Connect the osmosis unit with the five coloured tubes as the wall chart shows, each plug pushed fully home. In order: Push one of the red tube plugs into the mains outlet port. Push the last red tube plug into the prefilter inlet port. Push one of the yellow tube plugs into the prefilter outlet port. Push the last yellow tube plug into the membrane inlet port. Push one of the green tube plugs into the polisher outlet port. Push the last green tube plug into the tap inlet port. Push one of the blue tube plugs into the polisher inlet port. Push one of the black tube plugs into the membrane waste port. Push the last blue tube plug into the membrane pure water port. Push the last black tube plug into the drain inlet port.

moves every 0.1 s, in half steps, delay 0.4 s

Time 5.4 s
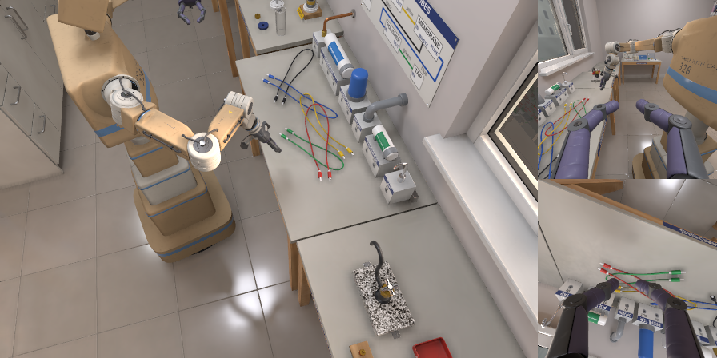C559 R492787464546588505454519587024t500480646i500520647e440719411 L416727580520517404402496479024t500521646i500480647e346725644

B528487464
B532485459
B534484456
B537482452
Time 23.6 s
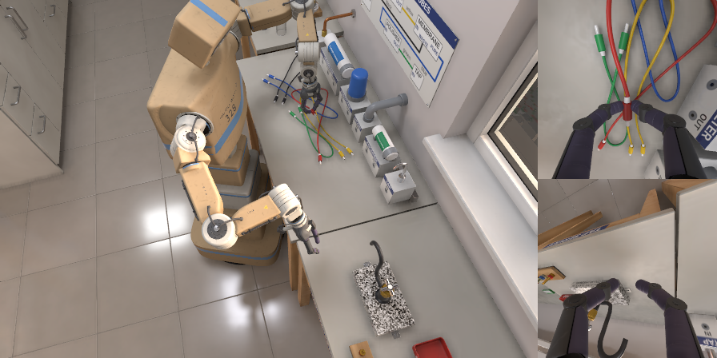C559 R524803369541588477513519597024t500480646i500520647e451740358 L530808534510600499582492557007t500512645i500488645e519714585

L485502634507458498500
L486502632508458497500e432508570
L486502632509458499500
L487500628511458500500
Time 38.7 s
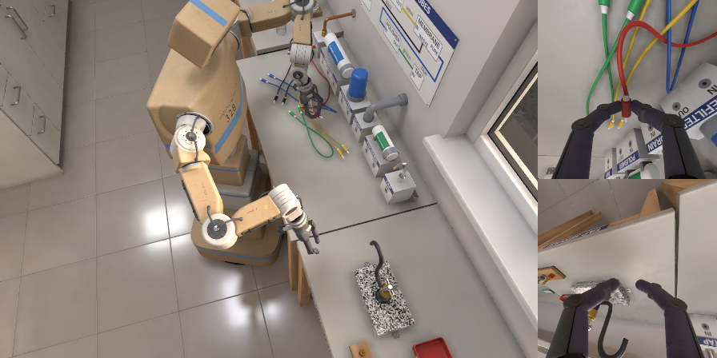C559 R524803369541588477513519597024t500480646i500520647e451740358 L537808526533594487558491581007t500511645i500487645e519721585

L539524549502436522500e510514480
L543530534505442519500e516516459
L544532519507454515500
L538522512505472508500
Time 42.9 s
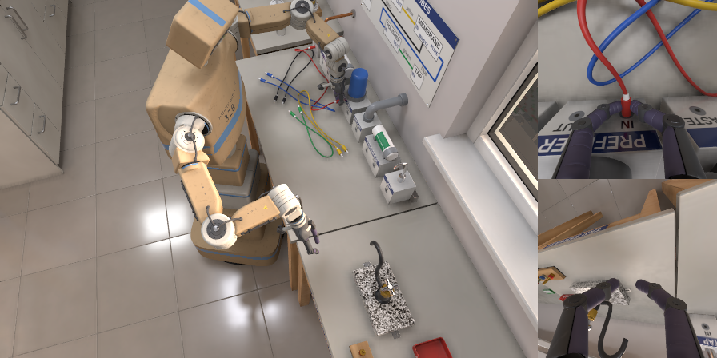C559 R523803369541588477513519597024t500480646i500520647e452740359 L563819549513599507474497597007t500511644i500487645e521726580

L496498500
L493498502
hold
L494500500
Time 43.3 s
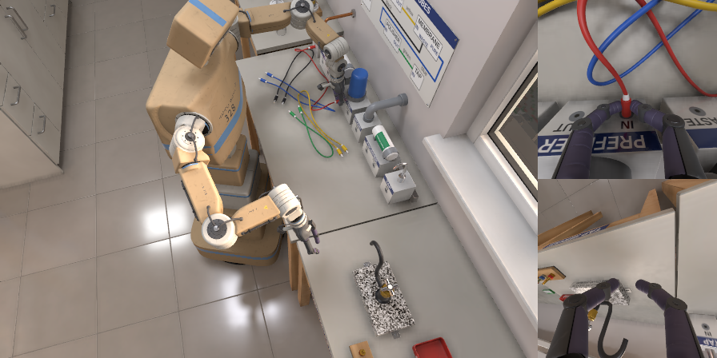C559 R524803369541588477513519597024t500480646i500520647e452740359 L563819549514599507474497597007t500511645i500487645e521726580

hold
hold
R494492515e510492502 L495498502t500474485i500537477
R492488533500498500500e518480503 Lt500491496i500514494
R486486553503494503500e526470506 L497498501t500501500i500499500
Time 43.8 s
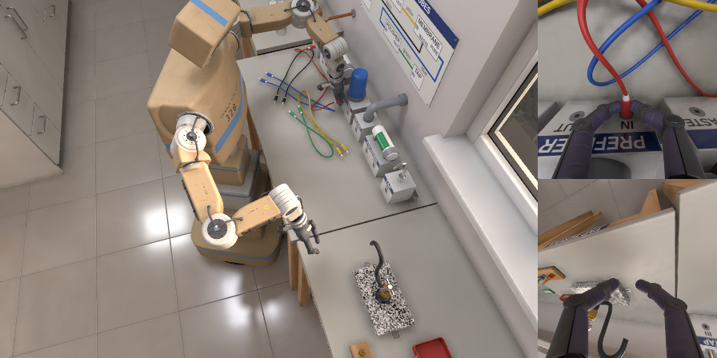C559 R524803369541588477513519597024t500480646i500520647e451740358 L563819549515599507474497596007t500511645i500487645e521726581

R481484566505490504500e528460506 Lt500503500i500497500
R477482583507488505500e536454512 L491488501t500505500i500496500
R474484597508486507500e548454520 L483474500500502500500t500510500i500492500
R474488595508484507500e545460522 L475460499501510498500t500509501i500493501
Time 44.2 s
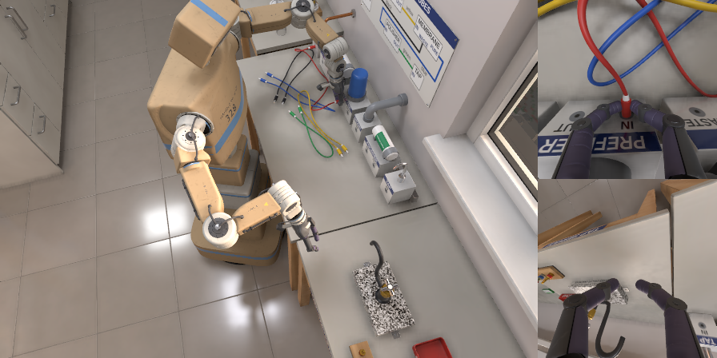C559 R523802374541588478512519597024t500480646i500520647e454736359 L563819549515599507474497596009t500511645i500486646e521726581

R475492589509486505500e543462527 L465452495500520494500i500496501
R478494573507488503500e536466522 L456452496500536489500
R482496559505490504500e530474522 L449456498502552484500
R488496543e527482519 L446458501503560482500t500493498i500510497
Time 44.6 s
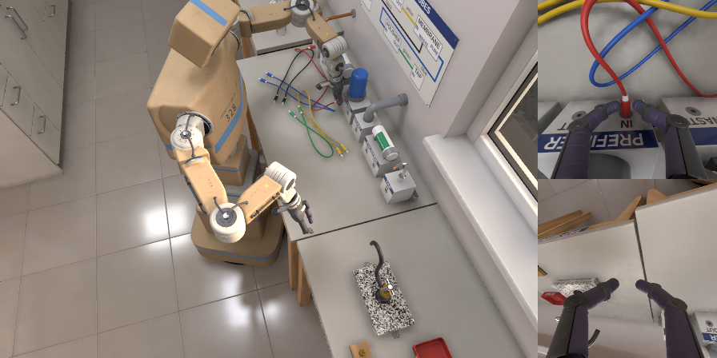C559 R519800389540590484504515599024t500480646i500520647e459729361 L561816549515599507474497597019t500517645i500481646e520725582

R491498529502498501500e518488515 L444464500505558481500t500498500i500503500e474484546
R494502515e510496508 L444474500507552481500t500491498i500513496e478500536
L450476502508544484500t500502501i500498501
L466476500505526491500t500502501
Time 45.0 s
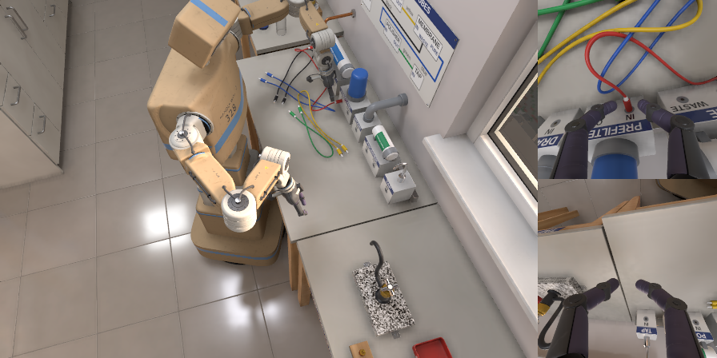C559 R515799407538592492494511599024t500480646i500520647e469720367 L552805548527596501505497600029t500523646i500477647e515716594

L477486500i500494502
L487494499
hold
hold
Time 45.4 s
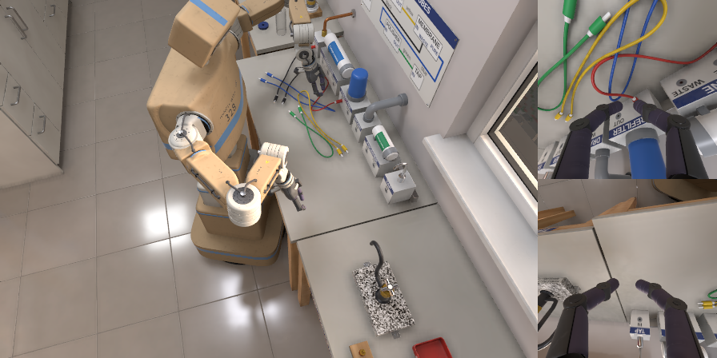C559 R514799409538592493493510599024t500480646i500520647e470720368 L541800549538592494539489591016t500518645i500485645e511715601

L497498501
hold
L496498499
hold
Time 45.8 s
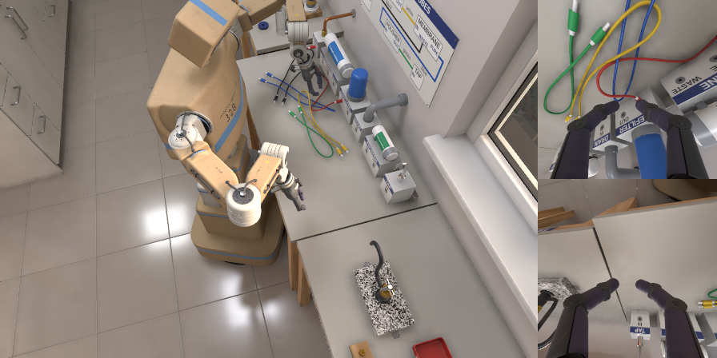C559 R514799409538592493493510599024t500480646i500520647e470720368 L539799549538592494541489591023t500520646i500481646e511714601

L496498499
hold
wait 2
B502496500
B507485500
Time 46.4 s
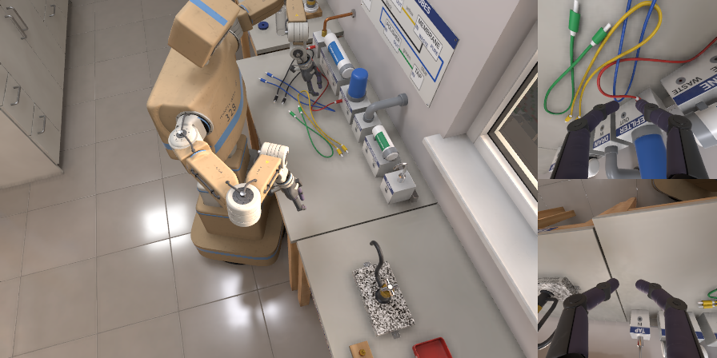C559 R514799409538592493493510599024t500480646i500520647e470720368 L539799548538592494540489591023t500520646i500481646e511714601

B513471500
B516463500
B516464500
B513472499
R496494509500500500500 B506487499
